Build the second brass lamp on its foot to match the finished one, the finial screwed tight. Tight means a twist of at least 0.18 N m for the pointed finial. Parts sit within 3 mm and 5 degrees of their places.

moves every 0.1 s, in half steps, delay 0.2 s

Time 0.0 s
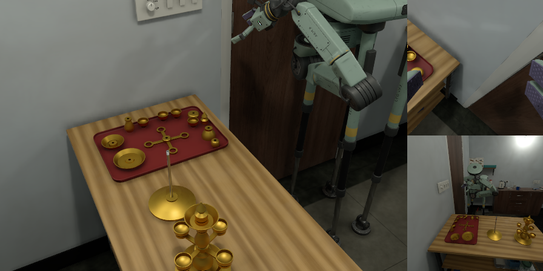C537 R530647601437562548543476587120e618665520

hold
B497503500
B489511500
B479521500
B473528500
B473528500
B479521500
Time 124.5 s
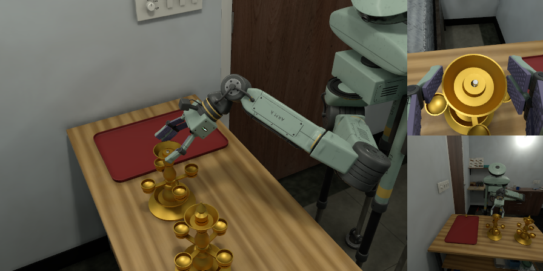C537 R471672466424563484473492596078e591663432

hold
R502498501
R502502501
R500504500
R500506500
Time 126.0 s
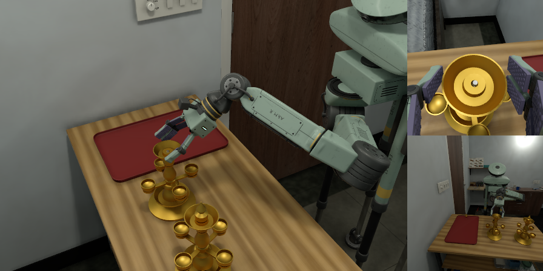C537 R471672466425564484473492596078e591663433

R500504500
hold
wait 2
R500504500
R500510500500500500514
hold
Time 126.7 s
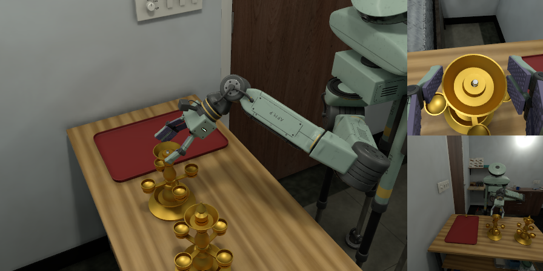C537 R471673466425564484473492596078e591663432

hold
hold
hold
hold
R500496500
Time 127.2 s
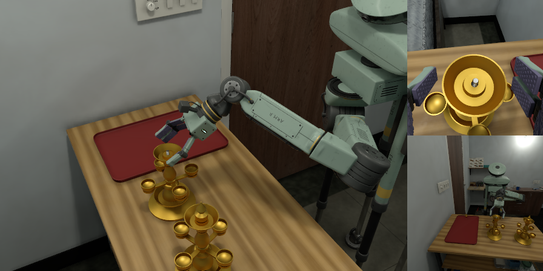C537 R471674466425564484473492596093e591664432

R500484500e502478501
R500466500e502460501
R500450500e502450501
R502450501e499454502
R500454500e499456502
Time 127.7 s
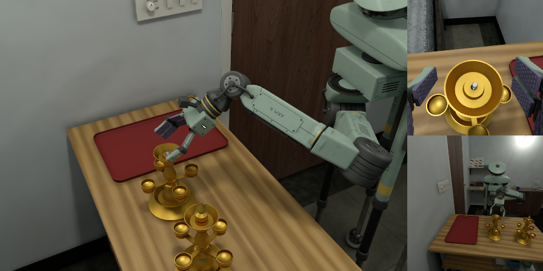C537 R471669466425564484473492596093e591660432

R500460500e500460500
R500470500e501466498
R500482500e501476498
hold
hold
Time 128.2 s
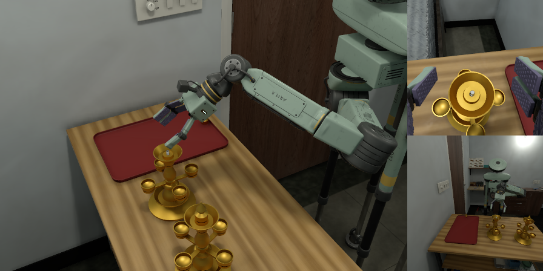C537 R471659466425564484473492596093e591649432

hold
hold
R505506518502498496500
R508514539504498491500
R514524569508498484500
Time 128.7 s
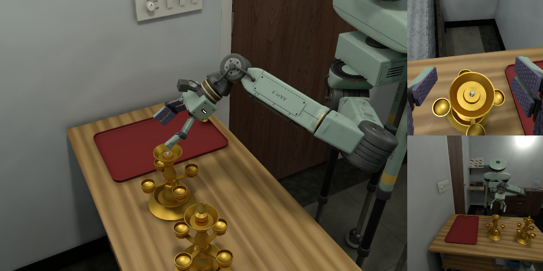C537 R471659466425564484473492596093e592648432

R520530587510496478460
R526536603511494472460
R526538608513492469460
R526542608513492464460
R527546606513492464464
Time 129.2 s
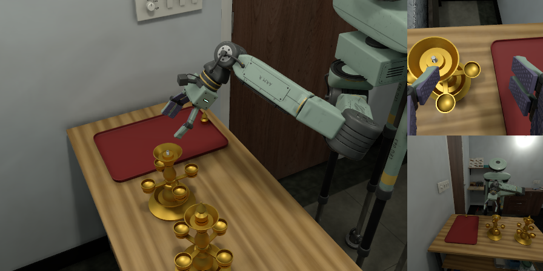C537 R476666486438578487467490594084e582642436

R526548603513492469500
R526548603511492472500
R527548606509494476500
R526546608507494477500
R525544605508494479500
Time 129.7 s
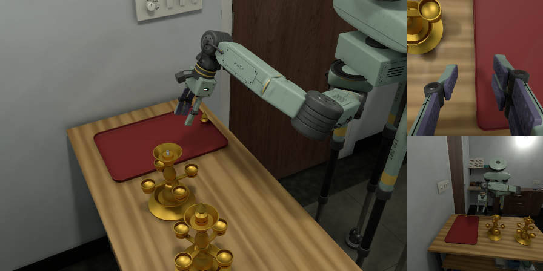C537 R483678514464593492457491590044e563636447

R523544609508494479500
R522546606507496481500e428516561
R522546606505496480500e430520566
R525546605505494480500
R523544604507494481500
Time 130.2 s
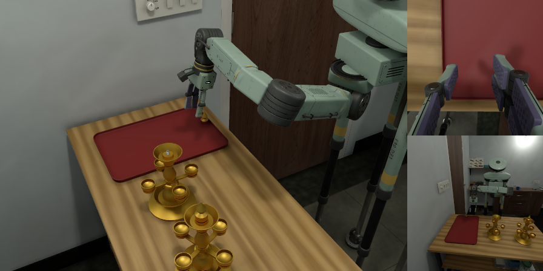C537 R490690541481598495452495588044e544637463

R523542600506496483500
R520542592506496483500
R514536567503496488500
R508528539503498493500
R505514518
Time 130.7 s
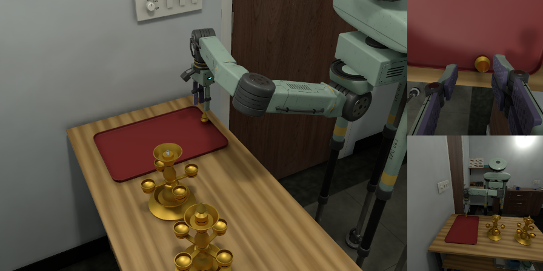C537 R495702567498600499447500585044e530642481

hold
R500500500
hold
R498502499
R500514500
R501530498
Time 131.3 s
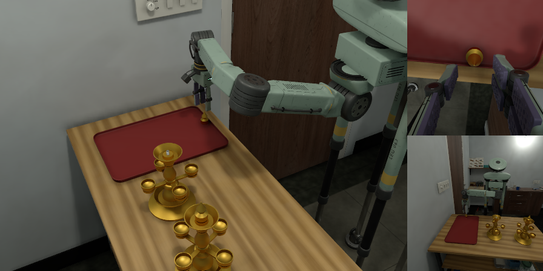C537 R496704570500600500447500585044e527644485

R501548498
R501556498
R501552498
R500540500
R500528500
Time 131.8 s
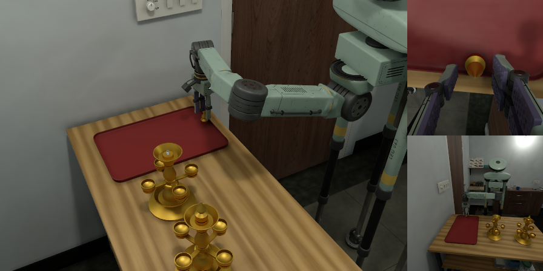C537 R496715570500600500447500585044e526648485

R500518500
R500508500
hold
R500500500
R500500500500500500473
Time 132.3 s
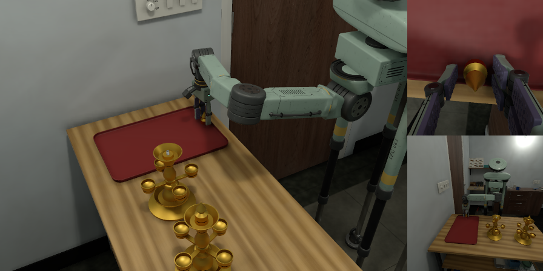C537 R496720570500600500447500585044e526651485

hold
hold
hold
hold
hold
hold
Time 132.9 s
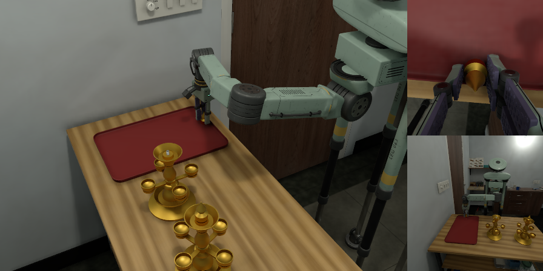C537 R496720570500600500447500585029e526651485

hold
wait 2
R500484500
R499468497500498500500
R495452482500490500500e510484483
R490442466500480500500
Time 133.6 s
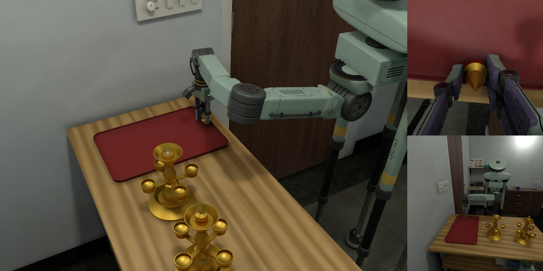C537 R496719570500600500447500585028e526651485

R485434448500470500500
R481428438500464500500
R479426432500462500500
R479426432500464500500
R481426433500464500500
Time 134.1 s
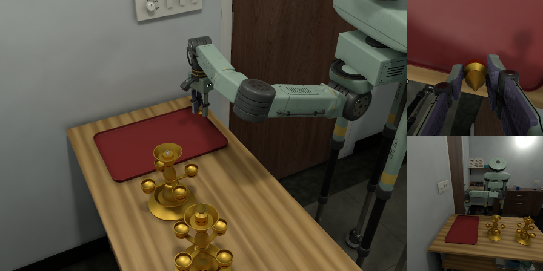C537 R493704560500600500431500573028e531644477

R479426432500462500500
R480428431498462499500
R477424429498462499500
R476424426500462500500
R476428426500462500500
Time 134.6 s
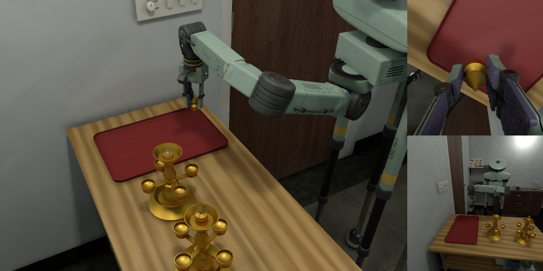C537 R488685542500600500411499546028e541634469

R476436420500460500500
R477450418498462499500e527484484
R479464414500462500500
R480474413500462500500
R484484414500462500500
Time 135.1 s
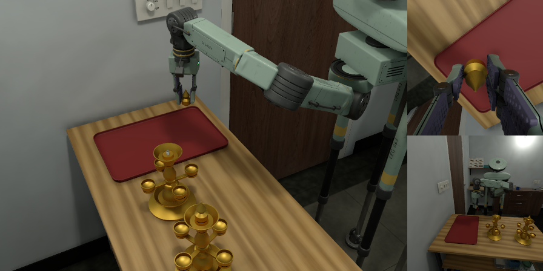C537 R482668523500600500401500513028e549627465

R484488413498462499500
R484492413498462499500
R484494414500462500500
R484496413499462502500
R486498413500464500500
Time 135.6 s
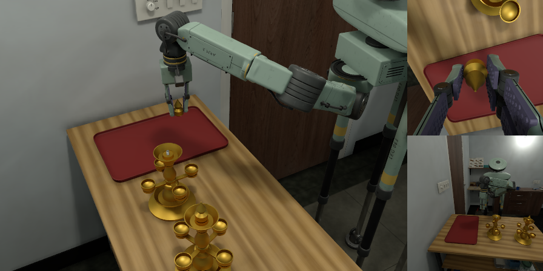C537 R477664500500600501402500479028e555625460

R487498416500462500500
R486500418498462499500
R487502421497464501500
R487506430499470502500
R491510445500476500500
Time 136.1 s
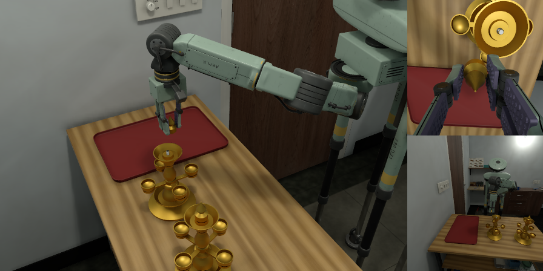C537 R473663478500600501415501447028e558625457

R496510467500486500500
R498506486
R499500497498498499500
hold
R499500502500500500500
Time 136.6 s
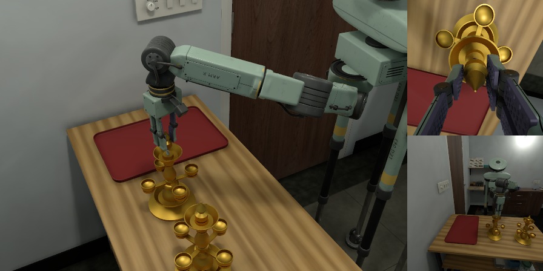C537 R471665466500600501426500433028e558627456

hold
hold
R502504501
R502510501
R500512500
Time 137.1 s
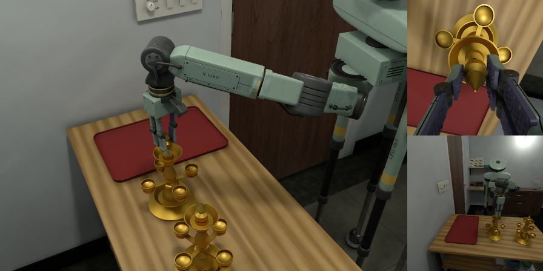C537 R471666466500600501426500433028e558627456

R500510500
R500510500
R501510498
R501510498
R500510500
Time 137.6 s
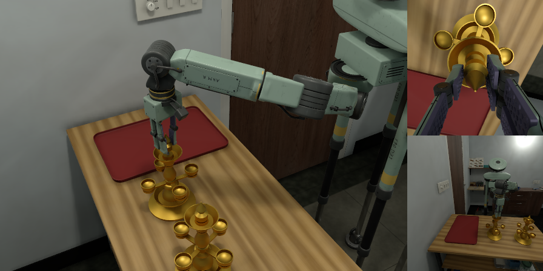C537 R471668466500600501426500433028e559628455

R500508500
R500504500500506500500
R498500499499544502500
R498500499499588502500
R498500499499610502500
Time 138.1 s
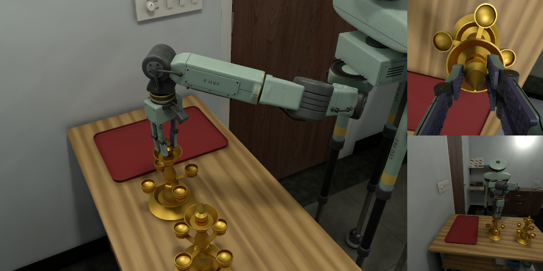C537 R471671466500600501425501434028e559629454

R498500499501614503500
R498500499501614503500
R498500499501614503500
R498500499501616503500
R498500499501614503500
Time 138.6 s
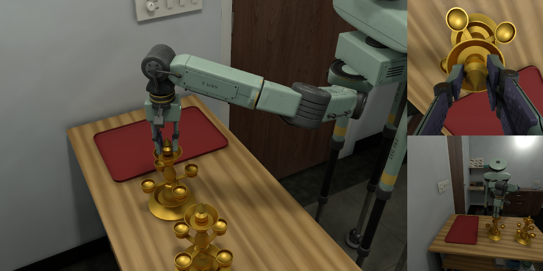C537 R471671466501600501401501517028e557633453

R497500501501616503500
R497500501501616503500
R497502501501614503500
R499502502501614503500
R500502500502614501500
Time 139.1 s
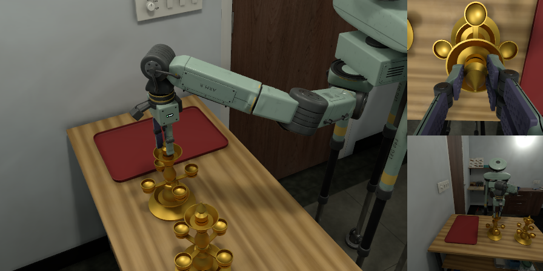C537 R471671466501600500464500593028e556637452

R500502500502614501500
R500502500502614501500e501502498
R500502500502614501500
R500502500500614500500
R500502500500616500500
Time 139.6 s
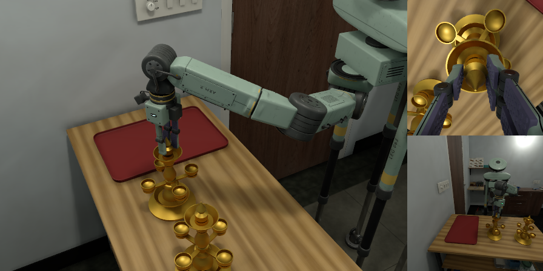C537 R471671466500600500560500580028e555639451

R500502500500614500500
R500502500500614500500e504492502
R500502500500616500500
R500502500500614500500
R500502500499616502500
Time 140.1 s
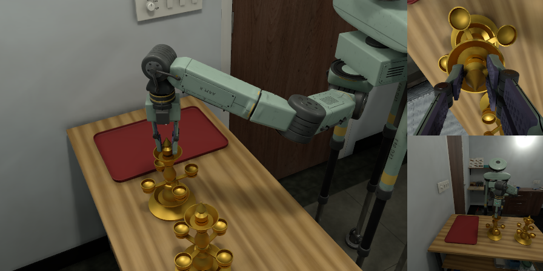C537 R471671466500600501600500491028e555640451

R500502500499618502500
R501502498500616500500e507492499
R501502498500608500500
R501502498500572500500e504490500
hold
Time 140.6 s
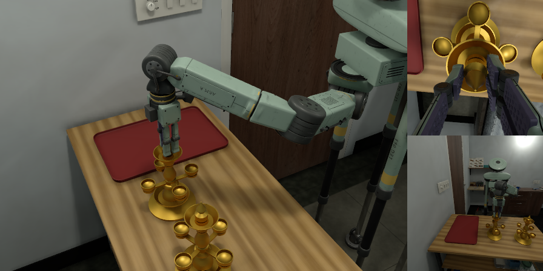C537 R471671466500600500545500411028e555641451

hold
R500502500500500500500
R500502500500500500510
hold
hold
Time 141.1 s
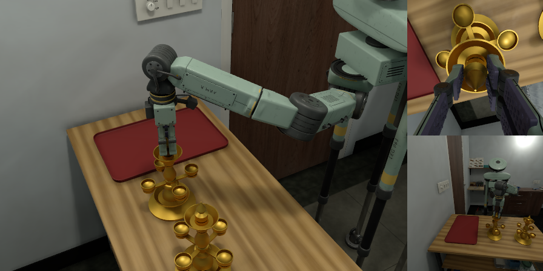C537 R471671466500600500514500401028e556639451

hold
R500498500500492500500
R500500500500454500500
R500500500500412500500
R500500500500388500500
